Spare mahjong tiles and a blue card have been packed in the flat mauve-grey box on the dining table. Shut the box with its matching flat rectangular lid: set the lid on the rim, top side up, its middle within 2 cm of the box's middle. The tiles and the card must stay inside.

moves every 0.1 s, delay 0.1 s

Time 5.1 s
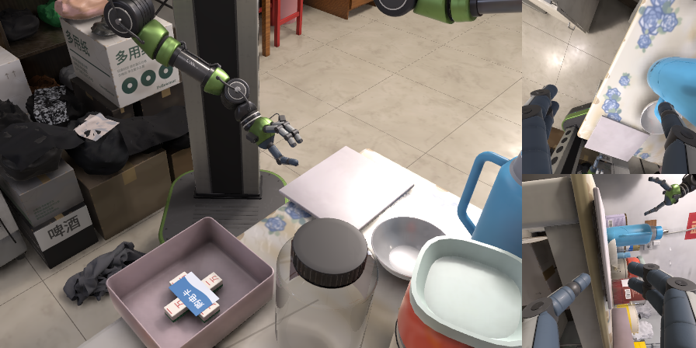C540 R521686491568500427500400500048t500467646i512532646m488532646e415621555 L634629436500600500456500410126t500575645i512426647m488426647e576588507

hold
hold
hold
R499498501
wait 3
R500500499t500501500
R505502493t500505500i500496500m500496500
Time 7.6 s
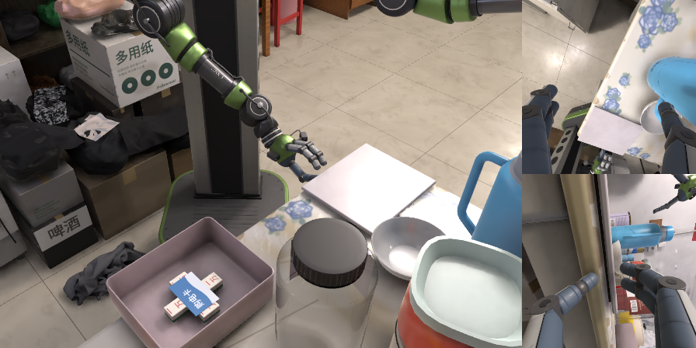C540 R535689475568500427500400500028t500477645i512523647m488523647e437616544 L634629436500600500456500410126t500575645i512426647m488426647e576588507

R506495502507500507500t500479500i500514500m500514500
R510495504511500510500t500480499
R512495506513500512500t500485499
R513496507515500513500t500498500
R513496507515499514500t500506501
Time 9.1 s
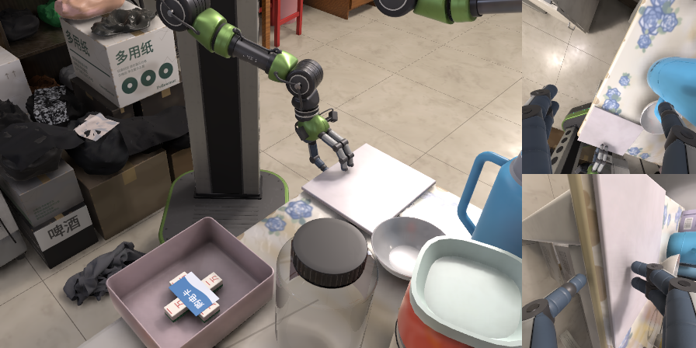C540 R548689478550568446546426451058t500461645i512537647m488537647e454608536 L634629436500600500456500410126t500575645i512426647m488426647e576588507

R499507503500500500500
R495508505491500492500
R490508510485500486500
R485508515482500483500
R482507518482500483500
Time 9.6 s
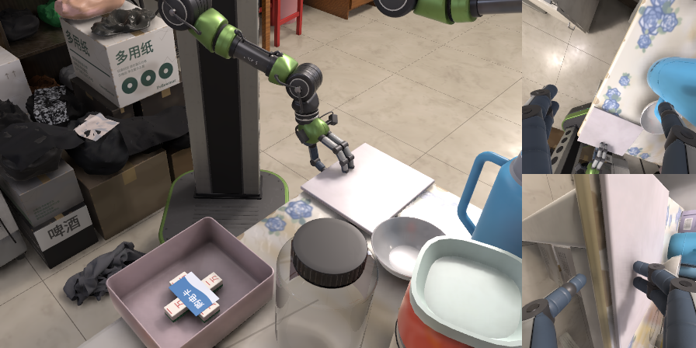C540 R547692479554561442542421455060t500461645i512539647m488539647e454607536 L634629436500600500456500410126t500575645i512426647m488426647e576588507

R482507519481500482500
R486503516483500483500i500497499m500497499
R491498510485500485500
R496493505485500486500i500497499
R499491501484500486500i500499500m500499500
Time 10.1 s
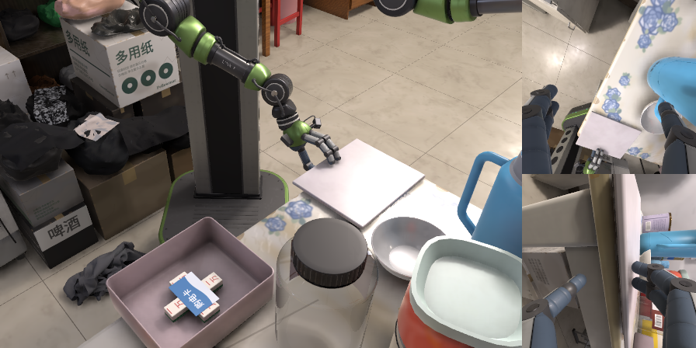C540 R542693484564533431522406476058t500461645i512537646m488537646e440615545 L634629436500600500456500410126t500575645i512426647m488426647e576588507

R500492501484499485500
R500493500485499485500i500501501m500501501
R500494501486499486500
hold
hold
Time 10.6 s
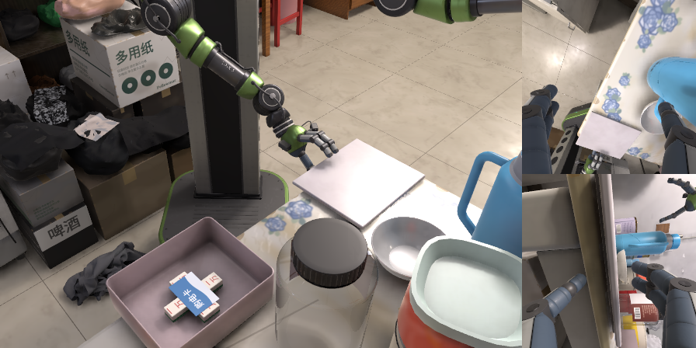C540 R542690484568504427503400497059t500461645i512537647m488538647e441615546 L634629436500600500456500410126t500575645i512426647m488426647e576588507

R500498502498500498500
hold
hold
hold
hold
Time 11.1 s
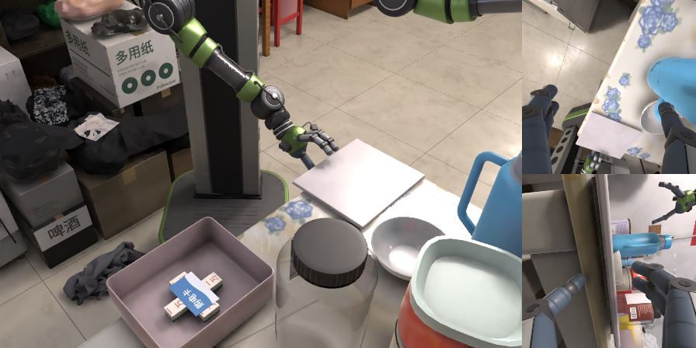C540 R543689484568500427500400500059t500461645i512538647m488538647e443614546 L634629436500600500456500410126t500575645i512426647m488426647e576588507

R500498498t500505500i500495500m500495500
R502498495501499500500
Rt500505500i500495500m500495500
Rt500505500i500495500m500495500
Rt500505500i500495500m500494500
Rt500505500i500494500m500494500
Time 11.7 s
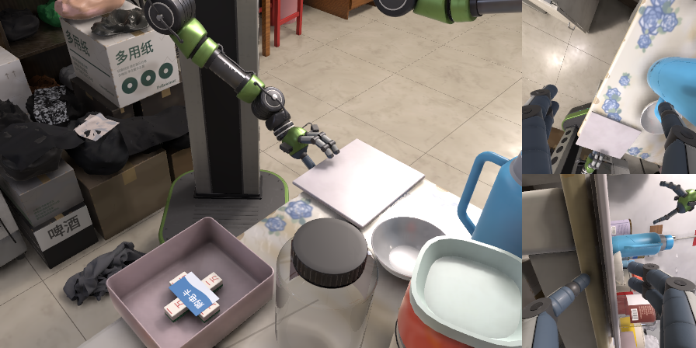C540 R543689483569501427500400499047t500467645i512532647m488532647e443614545 L634629436500600500456500410126t500575645i512426647m488426647e576588507

Rt500505500i500494500m500494500
Rt500505500i500494500m500494500
Rt500505500i500494500m500494500
Rt500505500i500494500m500494500
Rt500505500i500494500m500494500
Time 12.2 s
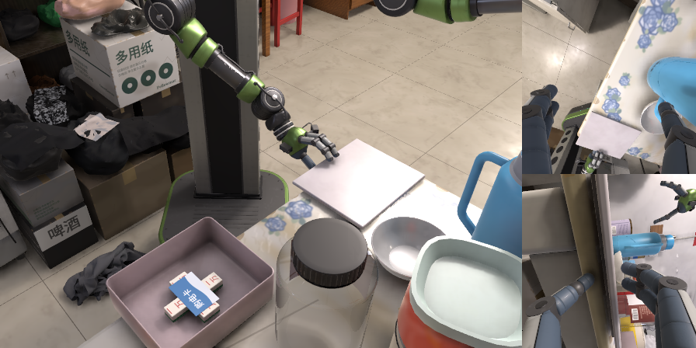C540 R543689483569501427501400499033t500473645i512523647m488523647e443614545 L634629436500600500456500410126t500575645i512426647m488426647e576588507

Rt500505500i500494500m500494500
Rt500505500i500494500m500494500
Rt500505500i500494500m500494500
Rt500505500i500494500m500494500
Rt500505500i500499499m500499499
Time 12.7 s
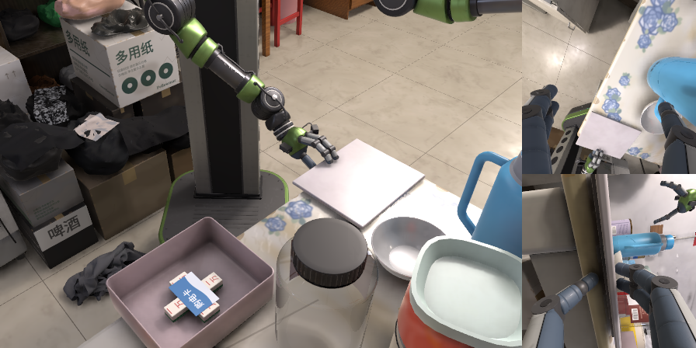C540 R543689483569501427501400499020t500478646i512515647m488515647e443614545 L634629436500600500456500410126t500575645i512426647m488426647e576588507

Rt500505500
Rt500505500i500500499m500500499
Rt500505500
Rt500505500
Rt500505500
Rt500506500
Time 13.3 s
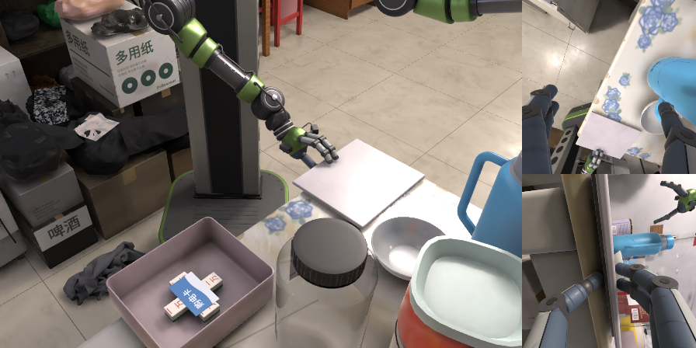C540 R543689483569501427501400499014t500484646i512516647m488516647e443614545 L634629436500600500456500410126t500575645i512426647m488426647e576588507

Rt500506500
Rt500506497i500495498m500494498
R501495499498500499500t500519490i500484493m500483493
R501492499497500498500t500529481i500474488m500474488
R500488499496500496500t500532479i500472486m500472486
R498483499494500494500
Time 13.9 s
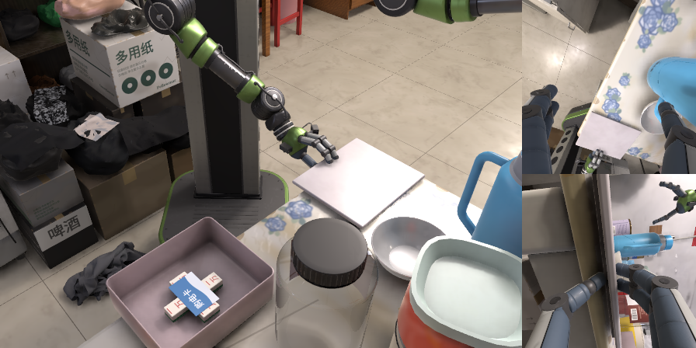C540 R543689483569500427500400500008t500489644i512515646m488515646e443614545 L634629436500600500456500410126t500575645i512426647m488426647e576588507

R494477498494500494500t500530481m500472486
R488468495495500495500t500529481
R479461489t500528482i500471485m500471485
R468458482498500498500
R459460475
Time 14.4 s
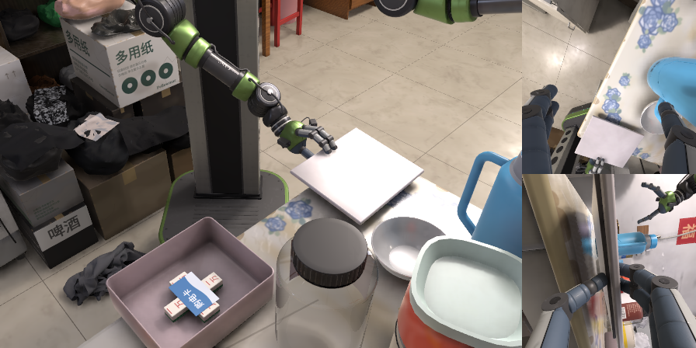C540 R541679481568491428494400506007t500491643i512515646m488515647e435617547 L634629436500600500456500410126t500575645i512426647m488426647e576588507

R453466469
R451471465
R449477462
R448482460t500527483m500470484
R448485459498501499500
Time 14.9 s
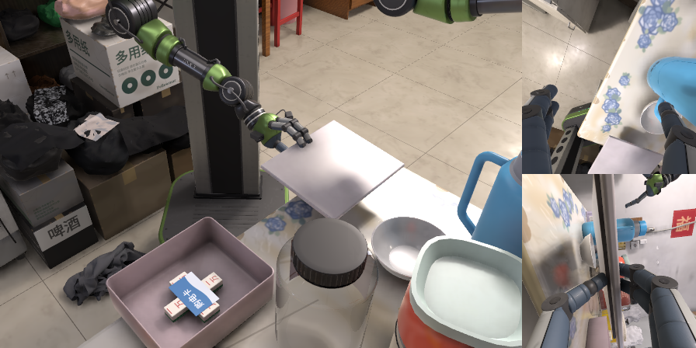C540 R523666468569491428493400506007t500491643i512515646m488515647e416620553 L634629436500600500456500410126t500575645i512426647m488426647e576588507

R448488459
R448490458
R448492458
R448494457
R449496457
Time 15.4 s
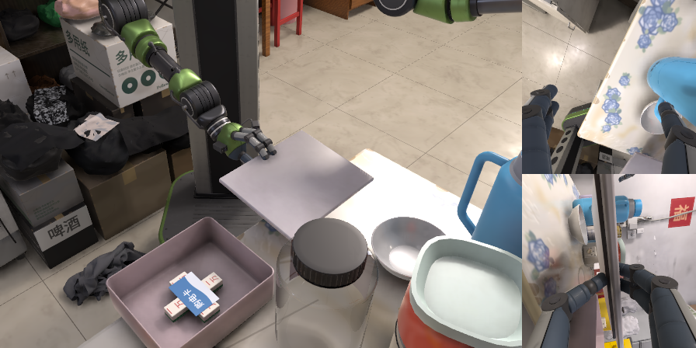C540 R499661449568490427493401508007t500491643i512515646m488515647e411621556 L634629436500600500456500410126t500575645i512426647m488426647e576588507

R449496457
R449498457t500527484i500470484
R450498457
R450499456
R450500456
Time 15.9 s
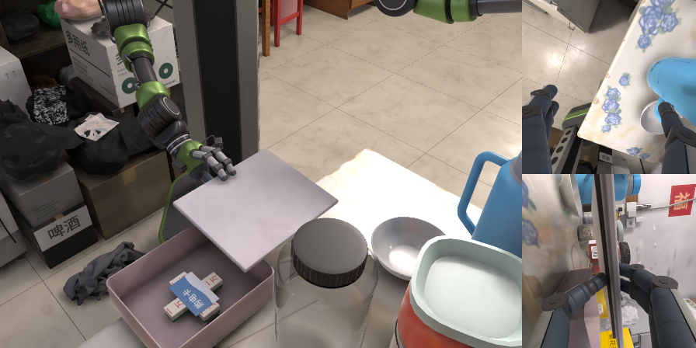C540 R480661433568489428493401508007t500491643i512515646m488515647e413620551 L634629436500600500456500410126t500575645i512426647m488426647e576588507

R450502456
R450503456
R452504458
R456504461t500526485m500470483
R463505467
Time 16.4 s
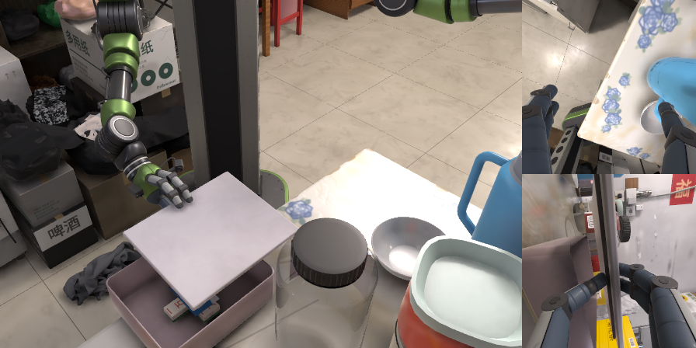C540 R460662414568489428492401508007t500491643i512515646m488515647e413619537 L634629436500600500456500410126t500575645i512426647m488426647e576588507

R470504474
R479503483
R488501491
hold
hold
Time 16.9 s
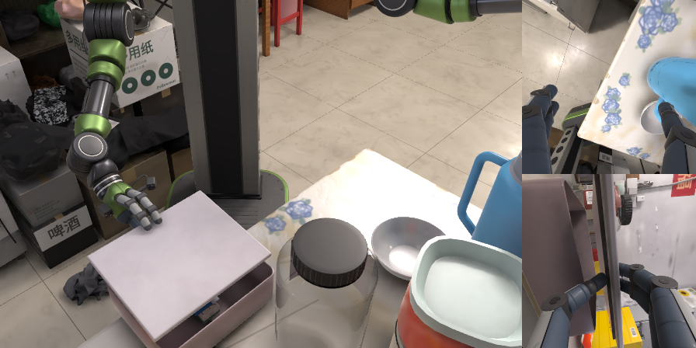C540 R448664404568489428492401508007t500490643i512515646m488515647e410615524 L634629436500600500456500410126t500575645i512426647m488426647e576588507

hold
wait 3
R500499502
hold
Rt500525486i500470483m500469483
R499499501
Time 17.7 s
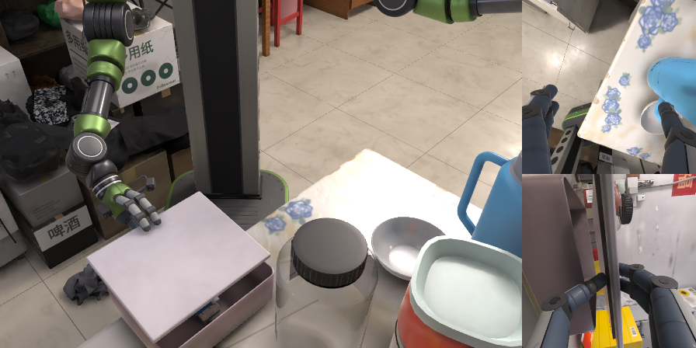C540 R448664404568489427493401508007t500490643i512515646m488515647e410615524 L634629436500600500456500410126t500575645i512426647m488426647e576588507

hold
hold
R499505501498500498500
R498511501497499497500
R498516500
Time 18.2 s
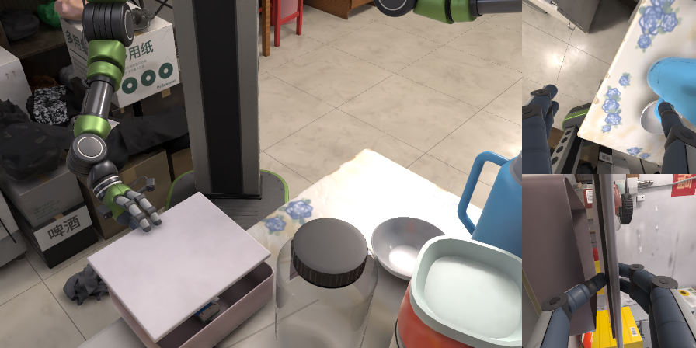C540 R448665404568488428492401509007t500490643i512515646m488515646e410615524 L634629436500600500456500410126t500575645i512426647m488426647e576588507

R498517500498500498500
R498514500
R499511501499500500500
hold
hold
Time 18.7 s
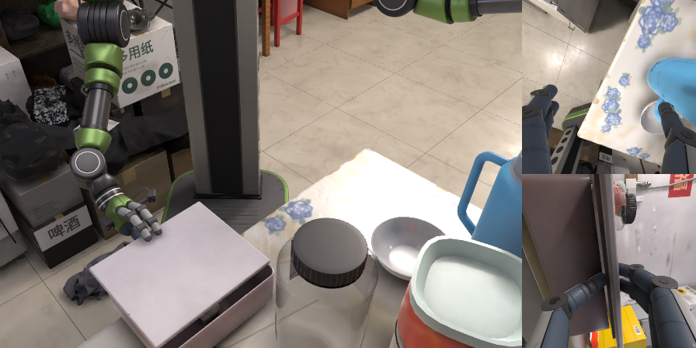C540 R448671403568485428490401511007t500490643i512515646m488515646e410612516 L634629436500600500456500410126t500575645i512426647m488426647e576588507

hold
hold
Rt500519491i500476489m500476488
Rt500507498i500491497m500491497
Rt500499500i500501500m500501500
Rt500498500i500502500m500502500
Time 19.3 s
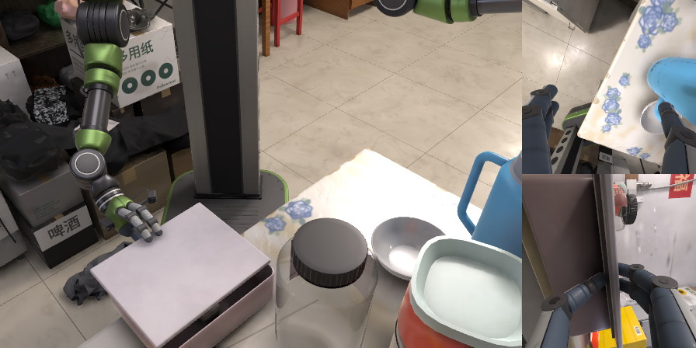C540 R448671403568485428490401511009t500489644i512516647m488515647e410612516 L634629436500600500456500410126t500575645i512426647m488426647e576588507

Rt500497499i500503499m500503499
R499499501t500496499i500503499m500503499
Rt500491501i500506500m500505500
Ri500504500m500504500
Rt500493502i500502500
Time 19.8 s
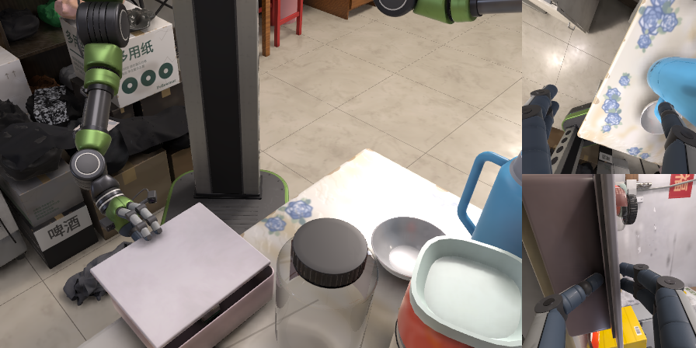C540 R448671403568485428490401511021t500483644i512521646m488521647e410612516 L634629436500600500456500410126t500575645i512426647m488426647e576588507

Rt500494502m500501500
R499499502t500495502
R495499508503501502500t500495501
R489499515507501505500t500496501
R485500519510501509500t500499500
R484503519512501511500t500501500
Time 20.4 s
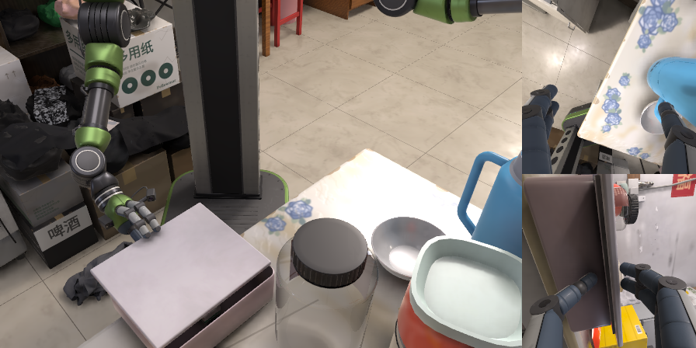C540 R447672405568489428492401508029t500475646i512522646m488522647e410614520 L634629436500600500456500410126t500575645i512426647m488426647e576588507

R488507513511500510500t500502500
R494510505509500508500
R500509498505500505500
R505505493
R508502492
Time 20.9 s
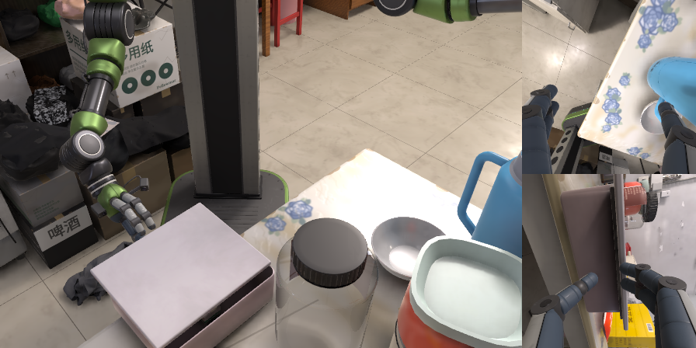C540 R443675410568508427505400494028t500477646i512522646m488522647e409616528 L634629436500600500456500410126t500575645i512426647m488426647e576588507

R509500492
R509499492
R508499491
R506499493
R505500495
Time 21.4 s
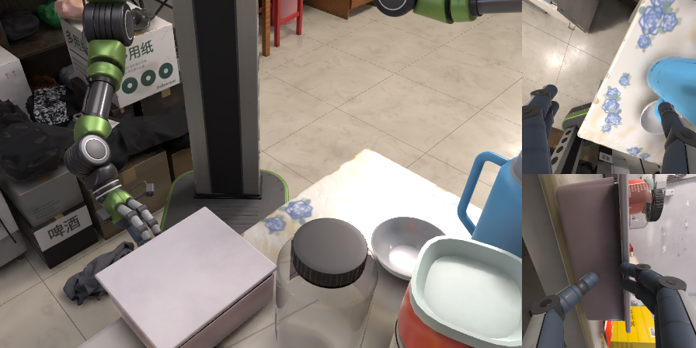C540 R447675406568508427506400494028t500477646i512522646m488522647e410615523 L634629436500600500456500410126t500575645i512426647m488426647e576588507

hold
hold
hold
hold
R492498508501500501500t500492500i500508500m500508500
R485496516503500503500t500486500i500514500m500514500
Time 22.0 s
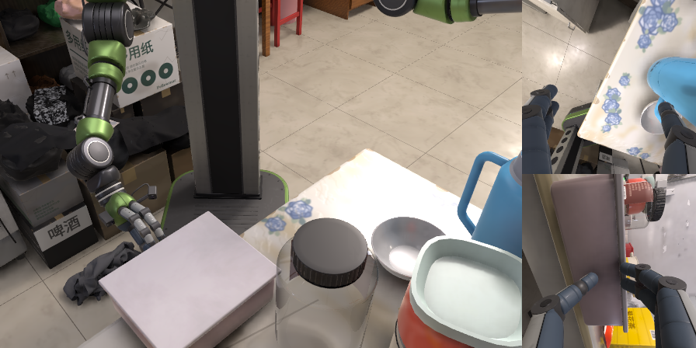C540 R448676404568508427506400494028t500477646i512522646m488522647e411614521 L634629436500600500456500410126t500575645i512426647m488426647e576588507

R474491527505500504500
R468484534506500506500i500508500
R464476538506500506500
R466469537506500506500
R471468531506500505500
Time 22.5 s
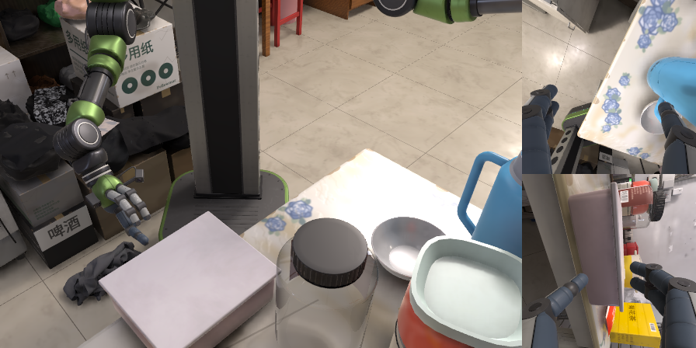C540 R439672414567518428512402487055t500463646i512535646m488536647e409618535 L634629436500600500456500410126t500575645i512426647m488426647e576588507

R478470524505500504500
R486480514503500503500
R493489507
hold
hold
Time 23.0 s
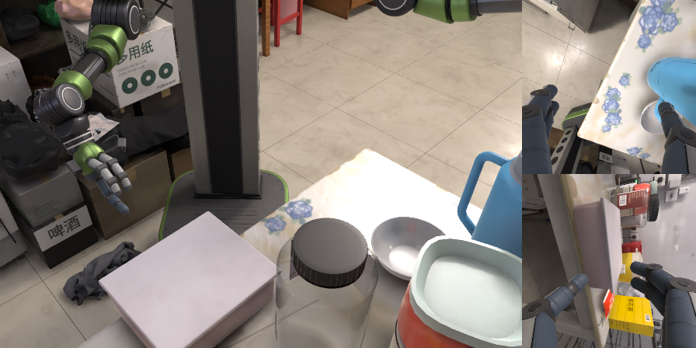C540 R430662423566526429518404481055t500463646i512536646m488536647e409620545 L634629436500600500456500410126t500575645i512426647m488426647e576588507

hold
hold
hold
hold
hold
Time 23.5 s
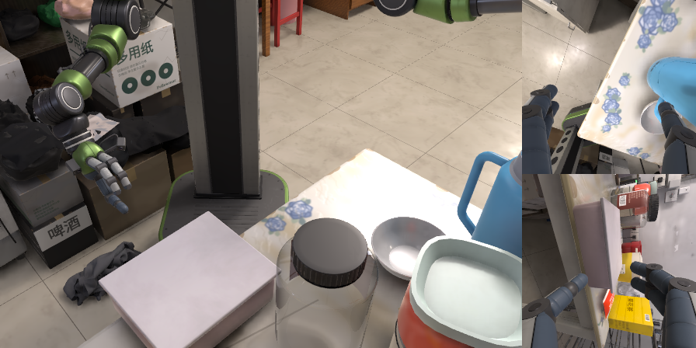C540 R430662424566526429518403481055t500463646i512536646m488536647e409620545 L634629436500600500456500410126t500575645i512426647m488426647e576588507

hold
hold
hold
hold
hold
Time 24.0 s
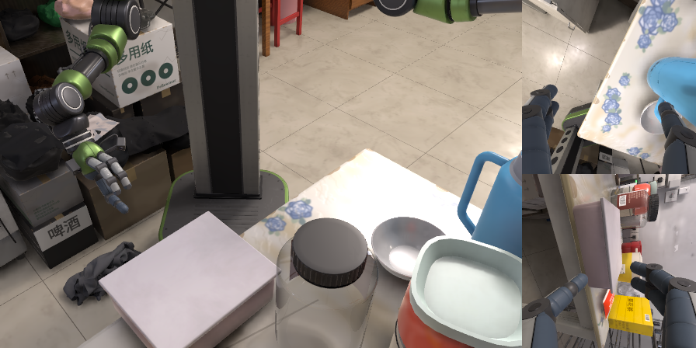C540 R430662424566526429518403481055t500463646i512536646m488536647e409620545 L634629436500600500456500410126t500575645i512426647m488426647e576588507

done
